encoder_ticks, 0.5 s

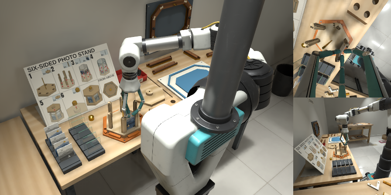R joints 77 48 -91 101 -101 81 56, 477 -168 126, 0 0 -100, -100 4 0, 13, tips 0 -13 199, 11 7 199, -11 7 199. Torso joints 457. Camera -220 324 937, 59 -49 -64, -62 -78 3
2926,2596,1009,3195,900,2967,2684,13,0,-13,199,11,7,199,-11,7,199,457

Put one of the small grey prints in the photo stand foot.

2959,2426,1024,3137,927,3021,2790,13,0,-13,199,11,6,199,-11,6,199,457
